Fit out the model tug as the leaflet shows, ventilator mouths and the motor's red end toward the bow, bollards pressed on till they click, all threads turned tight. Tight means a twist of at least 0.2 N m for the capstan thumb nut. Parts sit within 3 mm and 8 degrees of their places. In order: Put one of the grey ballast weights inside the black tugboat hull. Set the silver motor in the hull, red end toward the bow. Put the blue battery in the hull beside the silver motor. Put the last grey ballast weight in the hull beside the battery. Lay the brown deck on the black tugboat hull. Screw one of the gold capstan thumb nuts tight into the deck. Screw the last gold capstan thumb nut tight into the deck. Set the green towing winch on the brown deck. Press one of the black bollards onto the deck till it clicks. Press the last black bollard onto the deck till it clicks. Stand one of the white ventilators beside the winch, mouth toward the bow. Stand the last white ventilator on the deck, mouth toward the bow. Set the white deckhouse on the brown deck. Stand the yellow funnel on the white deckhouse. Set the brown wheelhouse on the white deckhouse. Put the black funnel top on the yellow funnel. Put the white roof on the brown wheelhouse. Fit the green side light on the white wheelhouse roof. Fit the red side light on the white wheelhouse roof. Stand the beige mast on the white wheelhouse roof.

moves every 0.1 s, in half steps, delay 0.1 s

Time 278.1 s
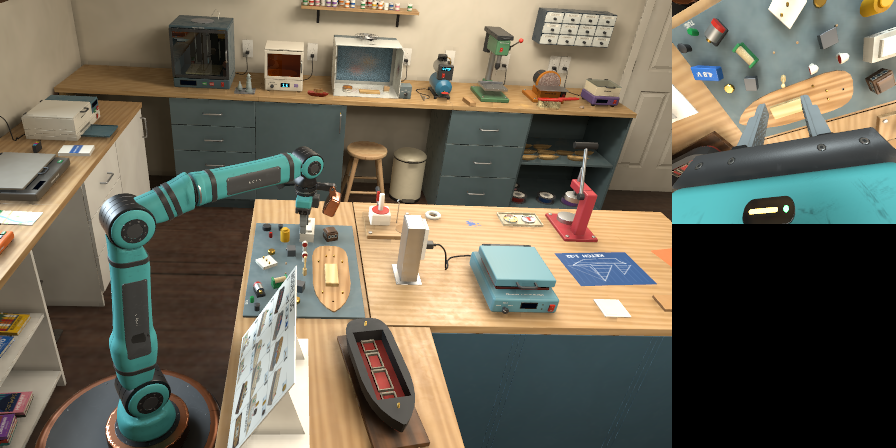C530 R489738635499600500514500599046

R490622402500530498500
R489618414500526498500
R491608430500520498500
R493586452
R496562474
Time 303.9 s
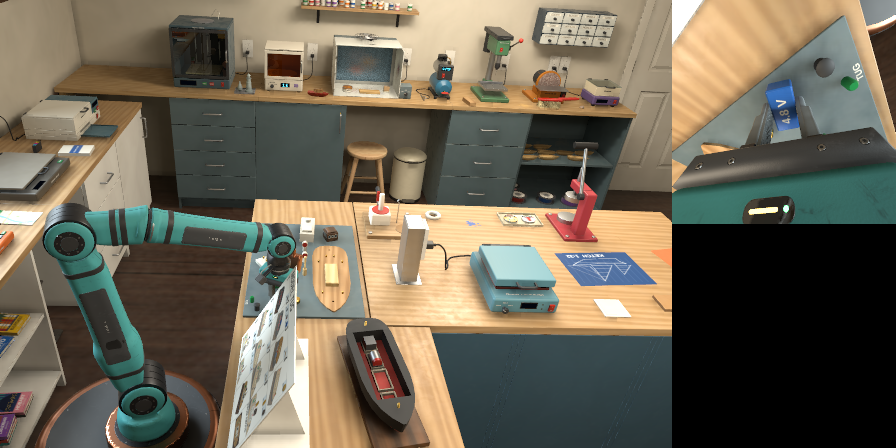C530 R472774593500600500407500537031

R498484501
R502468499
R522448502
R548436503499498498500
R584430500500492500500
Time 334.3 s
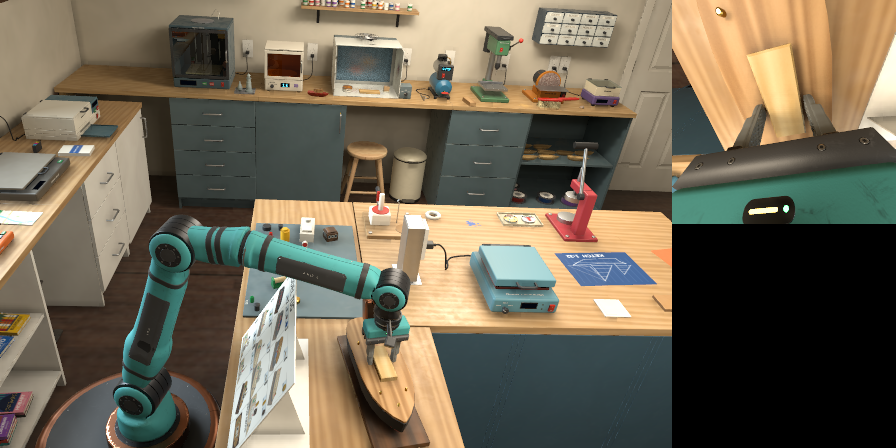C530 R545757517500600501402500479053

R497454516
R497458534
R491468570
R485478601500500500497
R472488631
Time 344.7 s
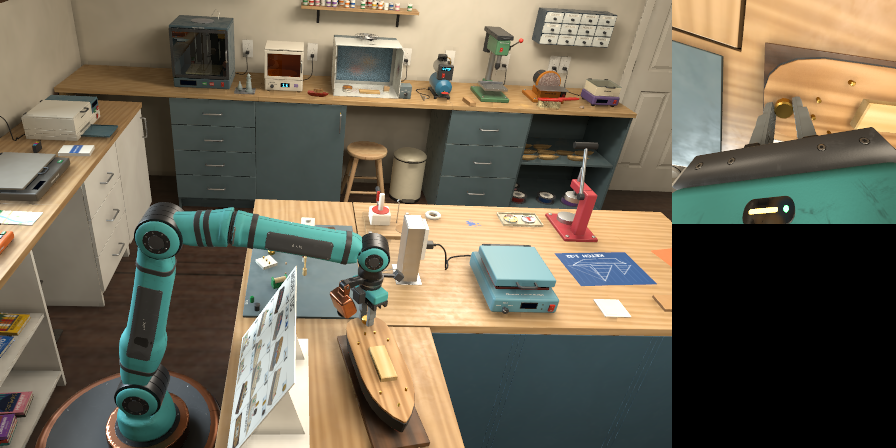C530 R537756554501600500545500411025

R498498499500518500500
hold
hold
hold
R498498500500500500510
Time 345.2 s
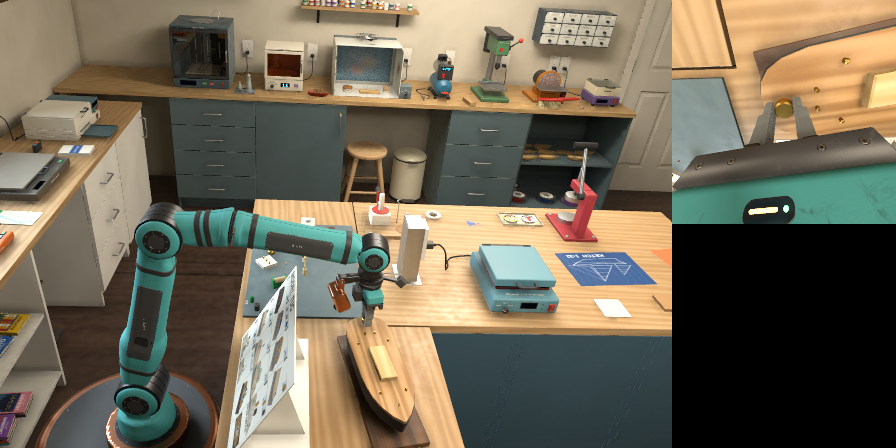C530 R537756554501600500523500403025

R498498500500500500508
hold
hold
R498498500500480500500
R498498500500436500500
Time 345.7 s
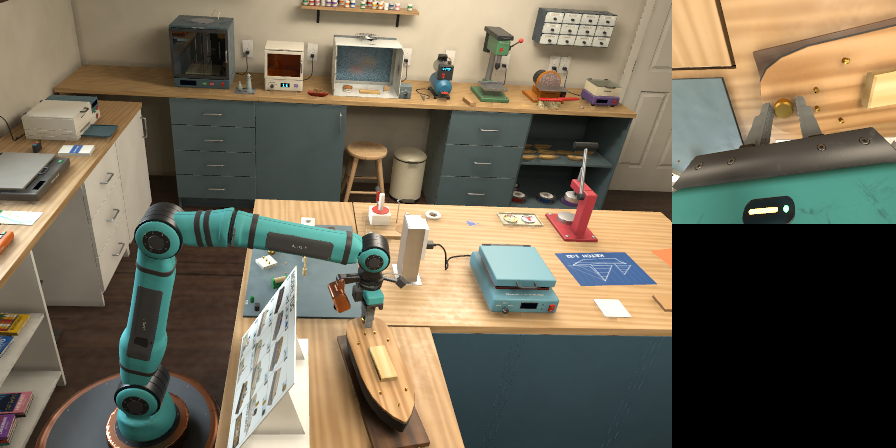C530 R537756554501600500523500403033

R498498499500396500500
R497498501500372500500
R497498501500364500500
R497498500500362500500
R497496500500360500500
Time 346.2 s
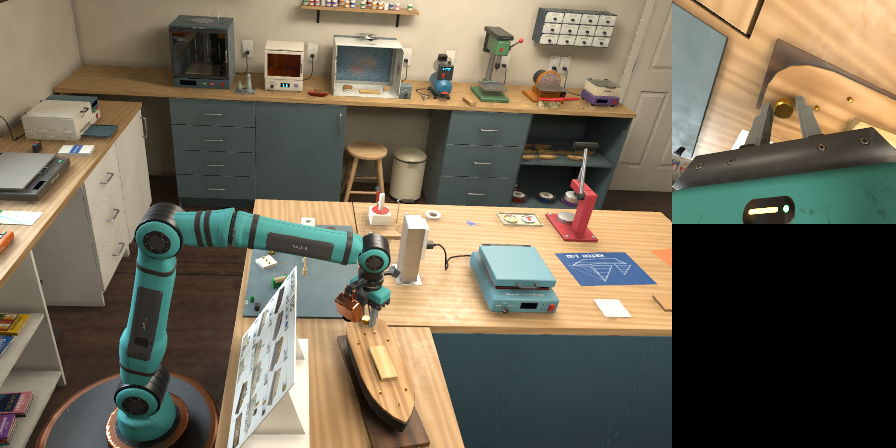C530 R537756554500600501586500448033

R498496501500360500500
R498498500500360498500
R498498500500362498500
R496498499500362498500
R497498501500362500500
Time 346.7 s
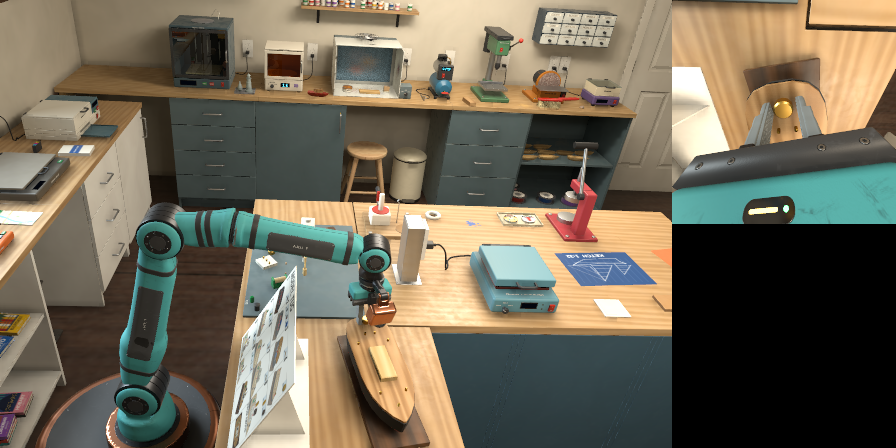C530 R537756554500600501588500547033

R497498501500362500500
R499498501500360500500
R497498499499360498500
R497498499499360498500
R498498500500362500500
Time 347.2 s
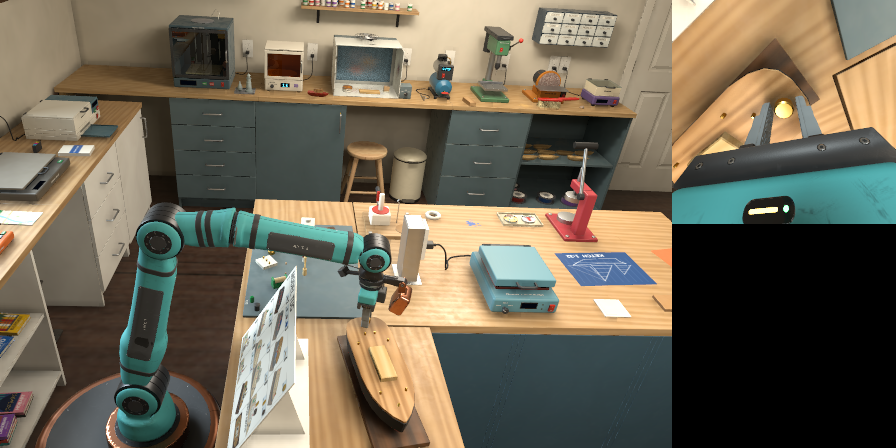C530 R537756554500600500505500600033

R498496500502362500500
R500498500502362501500
R498498499500362500500
R497498500500362500500
R498498501500362500500
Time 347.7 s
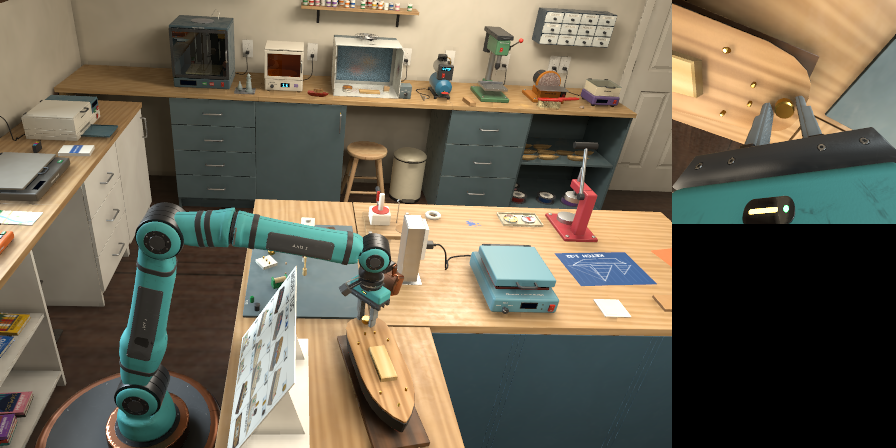C530 R537756554500600500423500564033

R498496501502360499500
R498498501500360500500
R498498500500360500500
R498498500500362500500
R498498499500362500500
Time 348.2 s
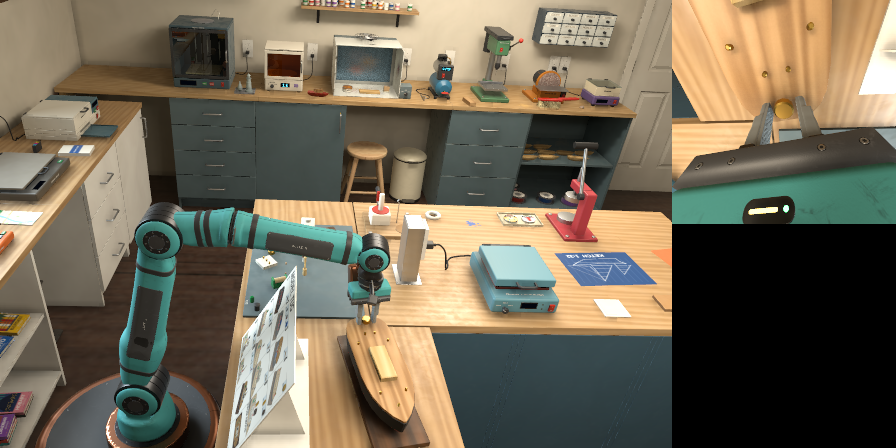C530 R537756554500600500406500467033

R498498499500362500500
R497498500500382500500
R498498501500424500500
hold
hold
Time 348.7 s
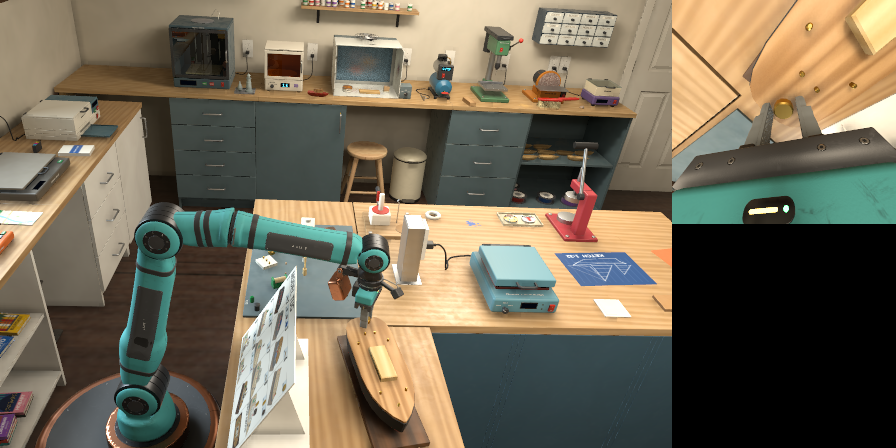C530 R537756554500600500470501405033

hold
hold
R498496501500500500488
hold
hold
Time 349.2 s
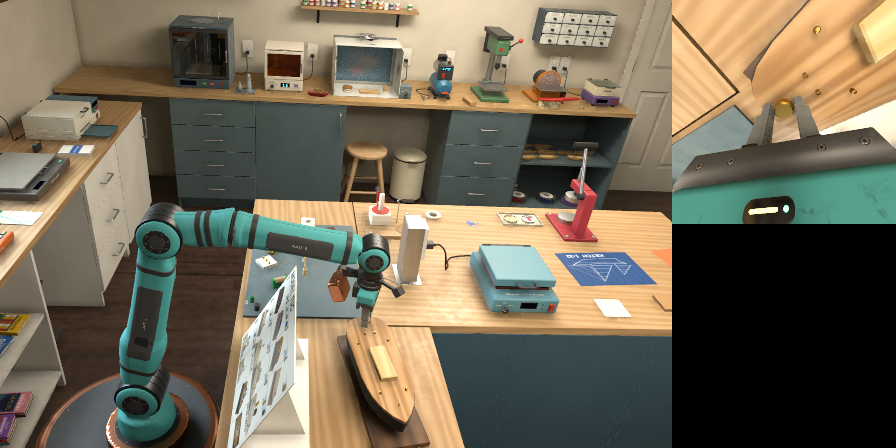C530 R537756554500600500472500404025

hold
R498498499500506500500
R498498499500542500494
R498498499500586500500
R497498499500620500500
R497496499500634500500
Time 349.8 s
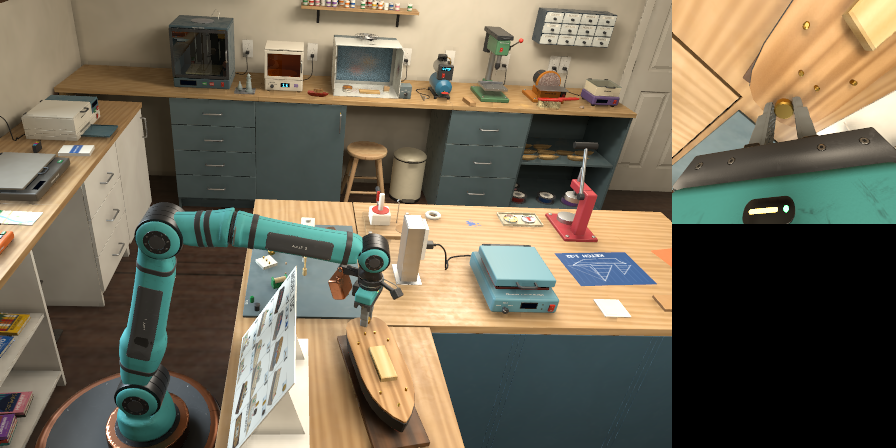C530 R537756554500600500445500417025

R497496500500638500500
R498496499500640500500
R498496499500640500500
R498496499500638500500
R498496500500638500500
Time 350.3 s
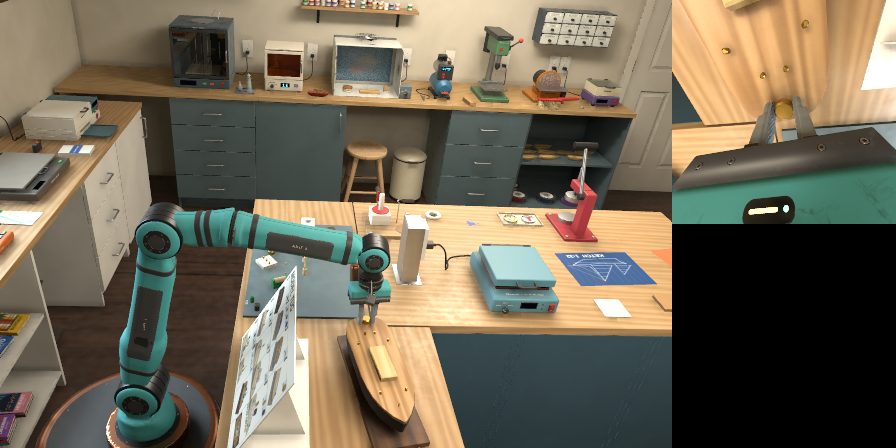C530 R537756554500600500400500494025

R498496500500638500500
R497496499500640500500
R497496499500640500500
R499496499500640500500
R498496499500638500500
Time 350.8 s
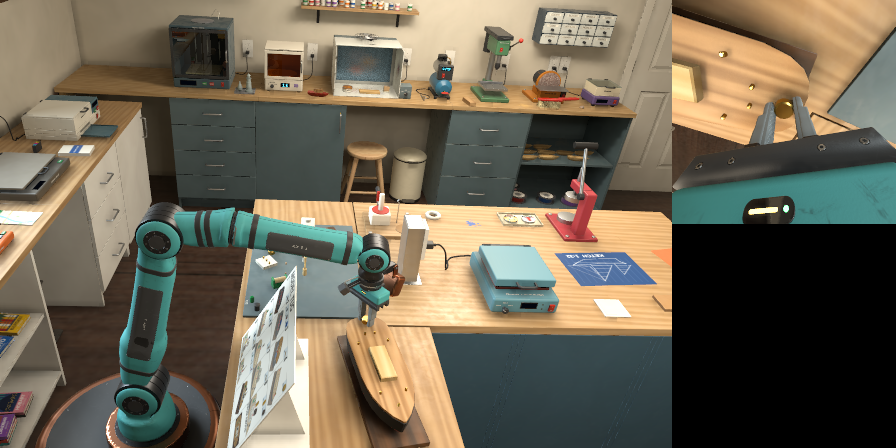C530 R537757554500600500452500588025

R498496499500638500500
R498496500500638500500
R498496500500640500500
R498496500500640500500
R497496499500640500500
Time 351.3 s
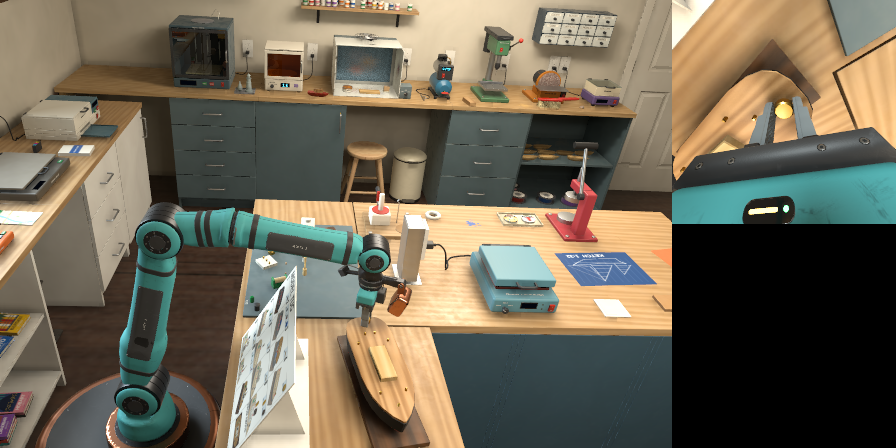C530 R537757554500600500550500587025

R499496498500638500500
R499496499500638500500
R498496499500638500500
R498496499500640500500
R498496500500640500500
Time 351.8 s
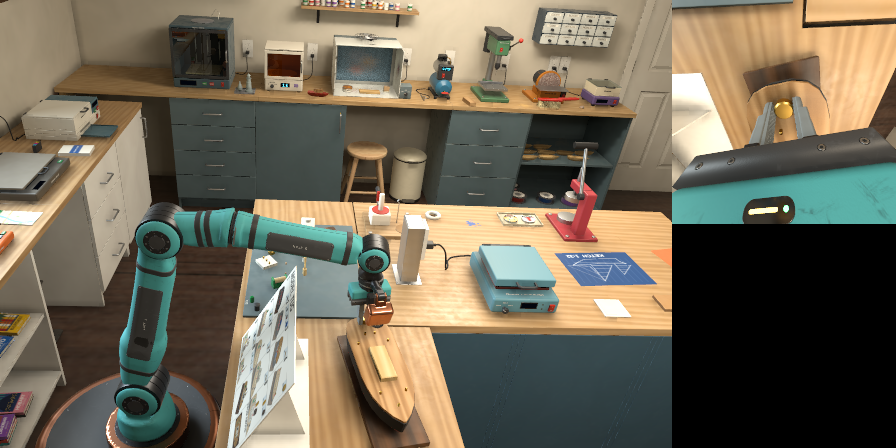C530 R537757554500600501599500512025

R498496500500640500500
R498496499500638500500
R497496499500638500500
R499496498500634500500
R498496499499598502500
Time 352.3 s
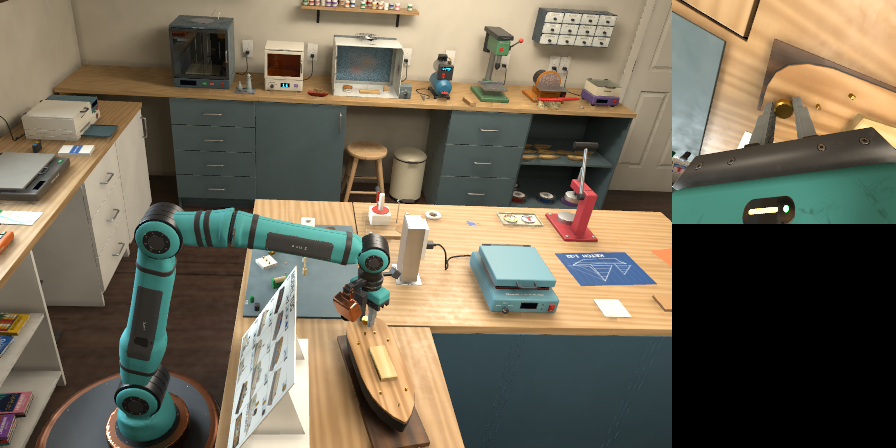C530 R537757554501600500553500415025

R498496499499554502500
hold
hold
hold
hold
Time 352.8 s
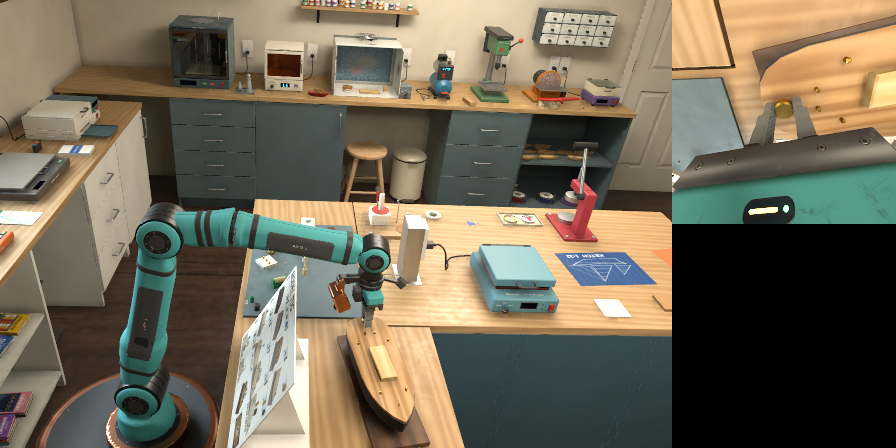C530 R537757554500600500522500403025

R498496500500500500510
R498496500500500500508
hold
hold
R498498500500478500500
R498498500500436500500
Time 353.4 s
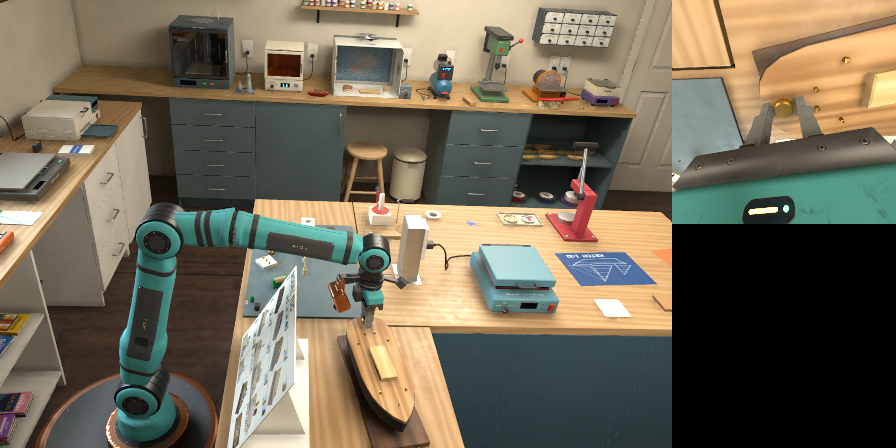C530 R537756554500600500522500403033

R498498500500396500500
R497498501500372500500
R497498501500364500500
R497496500500360500500
R498496501500360500500
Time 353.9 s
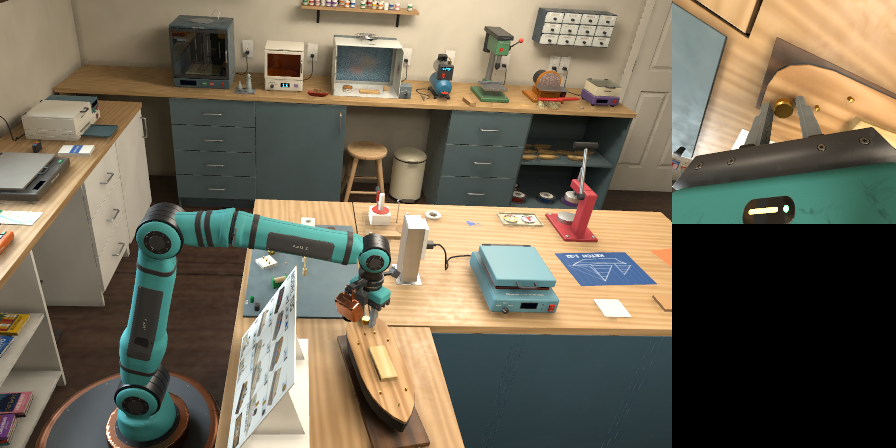C530 R537757554500600500585500448033

R498498501500360500500
R498498500500362500500
R498498500500362500500
R498498500502362500500
R497498501502362501500
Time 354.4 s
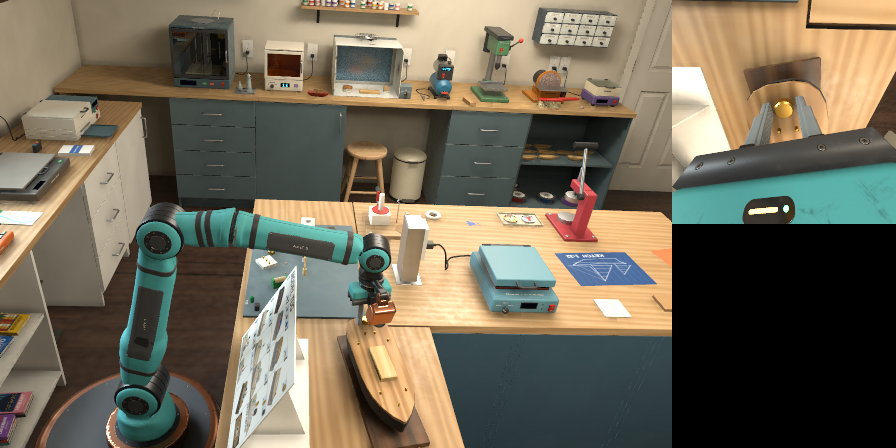C530 R537756554499600499588501547033

R497498501500360500500
R497498500500360500500
R497496499500360500500
R497498499502362499500
R498498500502362500500
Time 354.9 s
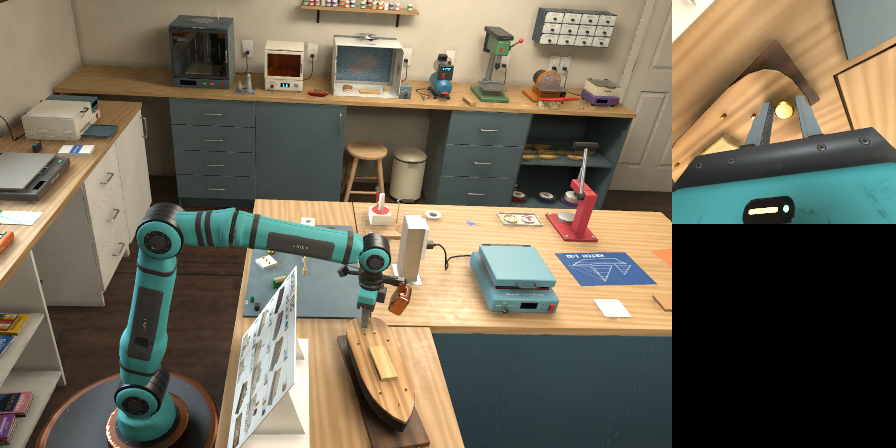C530 R537756554499600499505501600033

R498498500502362500500
R500498500500362500500
R500498500500362500500
R499498502500362500500
R497496500501360502500
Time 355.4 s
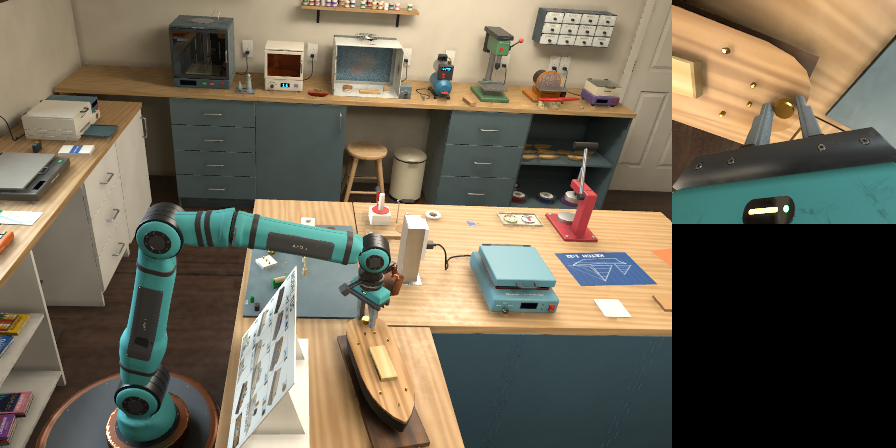C530 R537757554500600499418500557033

R497496499501360502500
R498498501501360502500
R498498500500362500500
R498498500500362500500
R498498499502362501500
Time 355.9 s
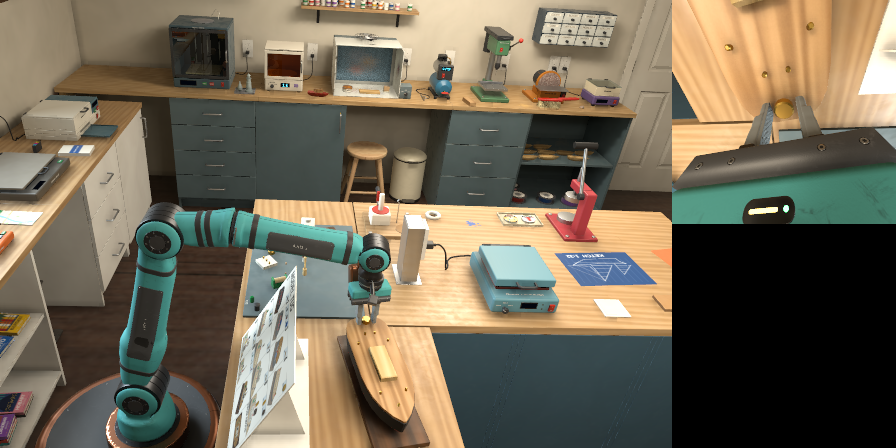C530 R537757554500600499405500468033

R500498500502362501500
R499498501500382500500
R498498501500424500500
hold
hold
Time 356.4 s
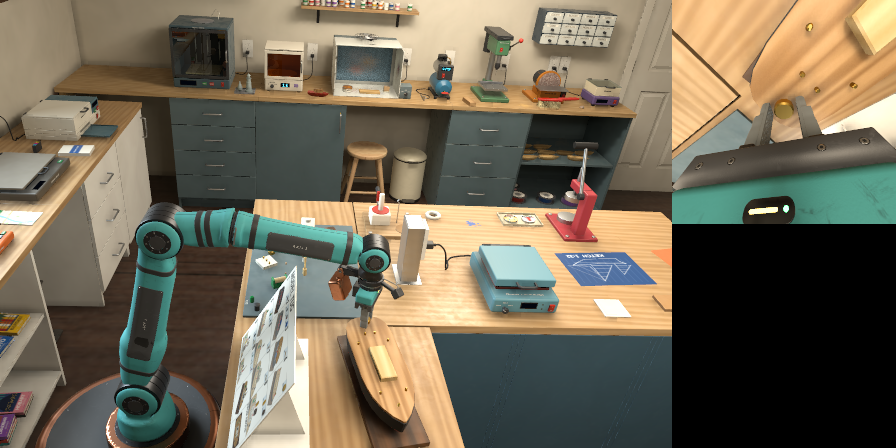C530 R537757554500600500469500405033

hold
hold
R498496501500500500487
hold
hold
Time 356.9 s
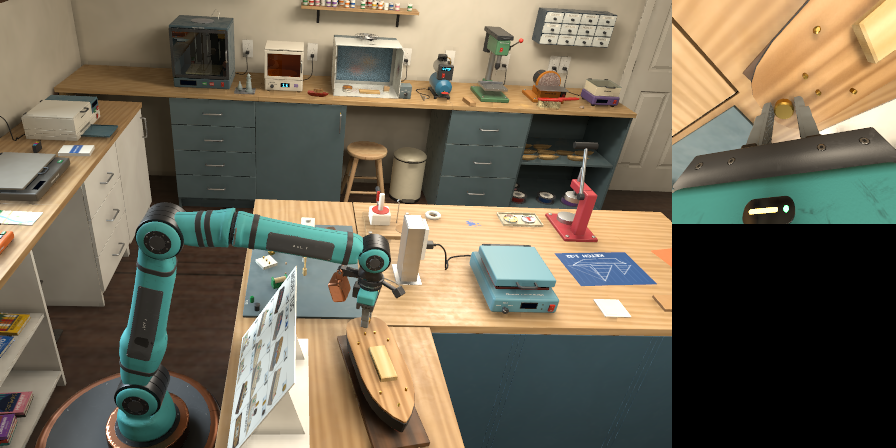C530 R537757554500600500471500404025

hold
R498496501500506500494
R498496501500542500500
R498496501500586500500
R497496499500620500500
R497496499499634498500
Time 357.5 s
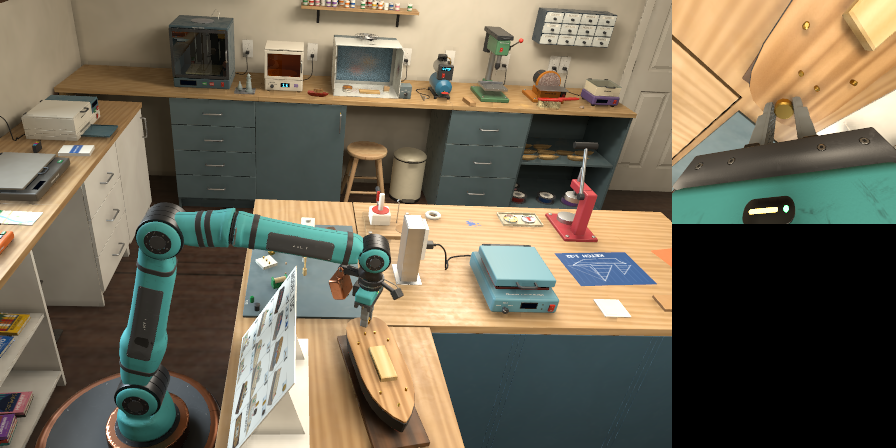C530 R537757554500600500452500412025

R497496500499638498500
R497496500498638499500
R497496501500638500500
R498496499500638500500
R498496500500640500500
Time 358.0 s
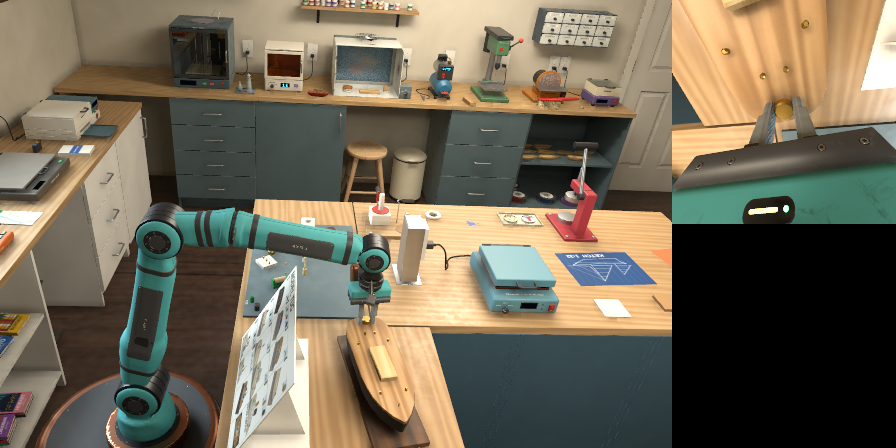C530 R537757554500600500400500504025

R498496500500640500500
R498496501500640500500
R498496501499638498500
R500496500499638499500
R498496499498638499500
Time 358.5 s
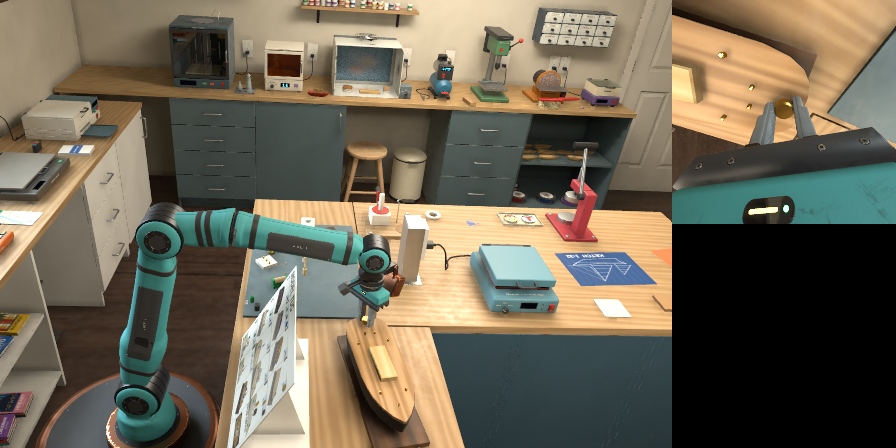C530 R537757554500600500443500582025

R498496499498638499500
R498496500498638500500
R498496500498640500500
R498496500498640500500
R500496500497640499500
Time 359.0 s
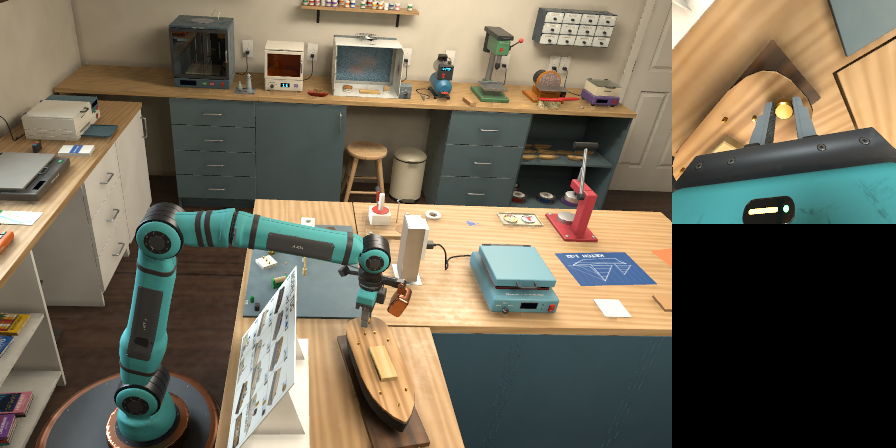C530 R537757554500600500550500587025

R499496498497638500500
R499496499497638500500
R498496499500638500500
R498496499500638500500
R498496500500640500500
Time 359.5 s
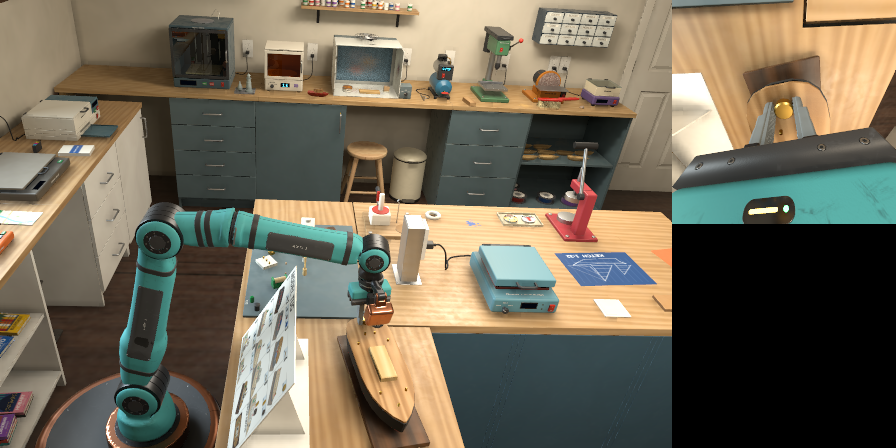C530 R537757554500600500599500512025

R498496500498640500500
R498496499498640501500
R497496499500638500500
R497496500500634500500
R498496499500598500500
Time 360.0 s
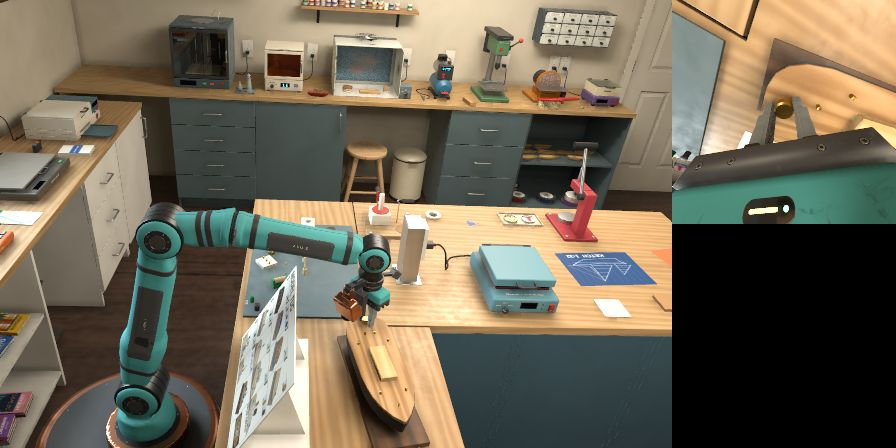C530 R537757554500600500553500415025

hold
R498496499500518500500
hold
hold
hold
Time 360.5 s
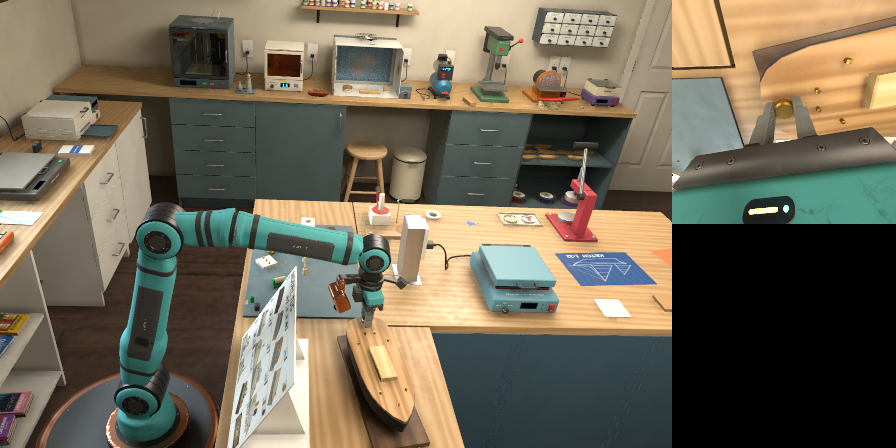C530 R537757554500600500523500403025

R498496500500500500510
R498496500500500500508
R498496500
hold
R498498500500480500500
R498498501500436500500
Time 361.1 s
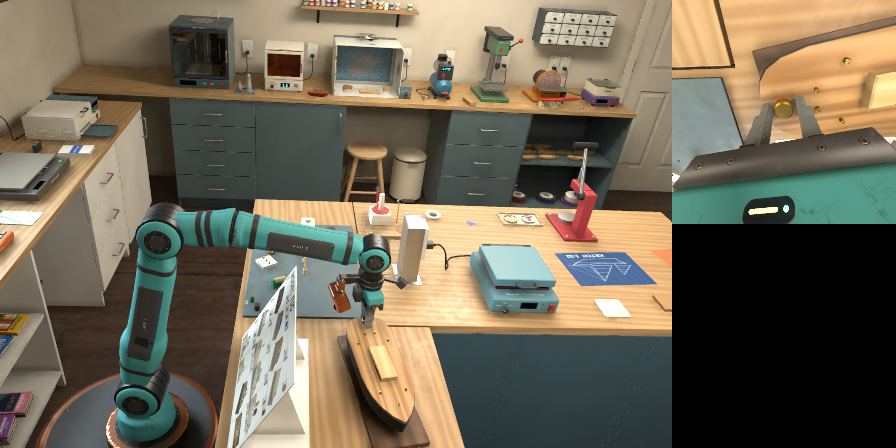C530 R537757554500600500523500403033

R498498501500396500500
R497498501500372500500
R498496499500364500500
R498496499500360500500
R497498500500360500500
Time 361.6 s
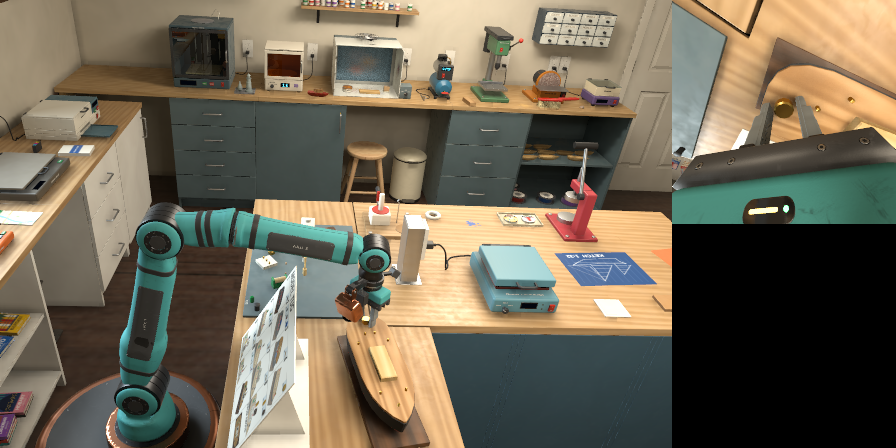C530 R537757554499600500586500448033

R498498501500360500500
R498498500500362500500
R498496500500362500500
R498498500500362500500
R497498501500362500500
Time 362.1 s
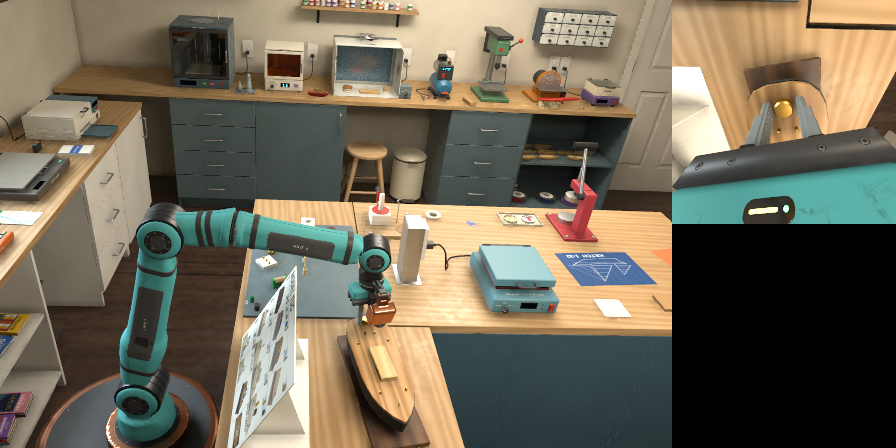C530 R537757554499600499593501538033

R497498501502362501500
R497498500503360500500
R497498499502360499500
R498498501502360499500
R498496500500362500500
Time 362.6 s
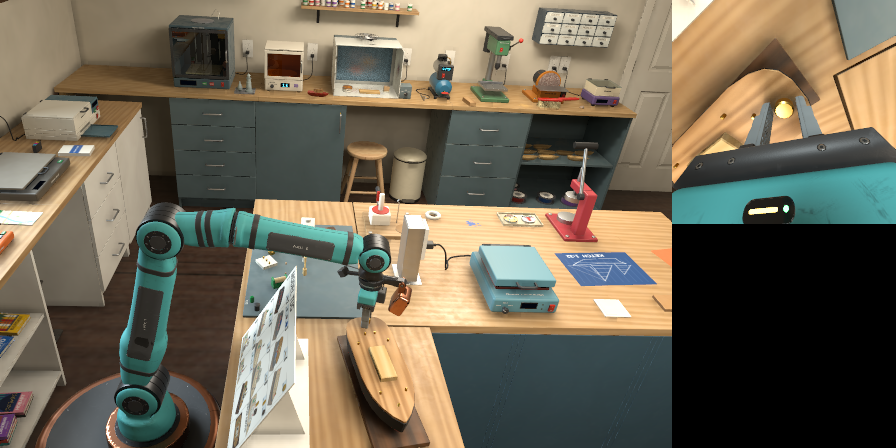C530 R537757554500600500515500599033

R500496500500362500500
R498498499500362500500
R498498499500362500500
R497498500502362501500
R498496501501360502500
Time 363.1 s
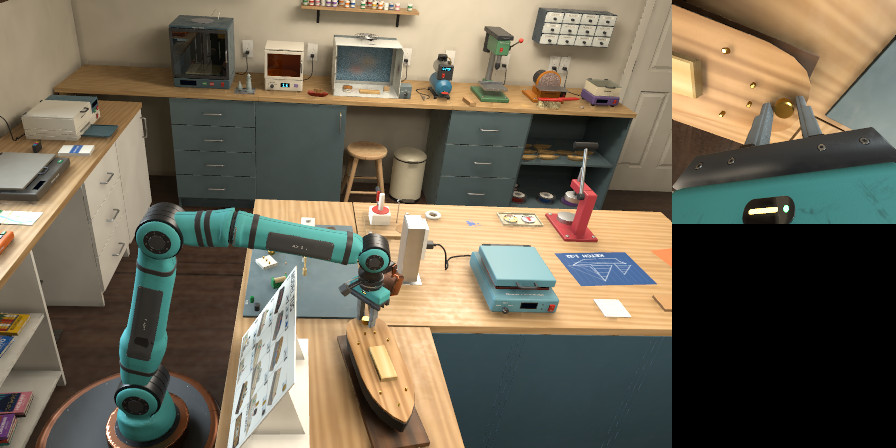C530 R537757554500600499424500564033

R498498501501360502500
R498498501500360500500
R498498500500362500500
R498496500500362500500
R498496499500362500500
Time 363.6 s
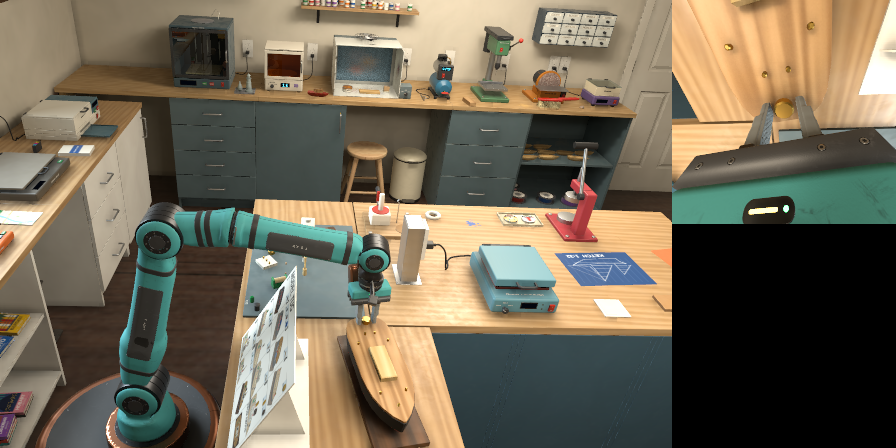C530 R537757554500600500409500458033

R498498499500362500500
R497498500500382500500
R498498501500424500500
hold
hold
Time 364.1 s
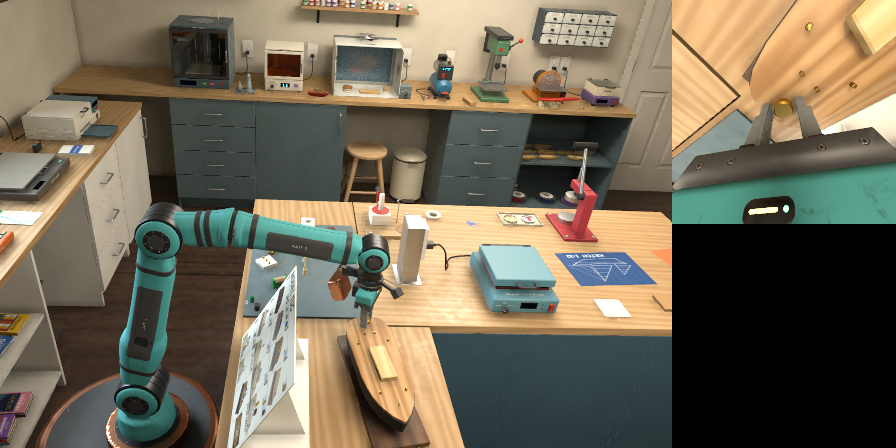C530 R537757554500600500470500405033

hold
hold
R498498501500500500487
hold
hold
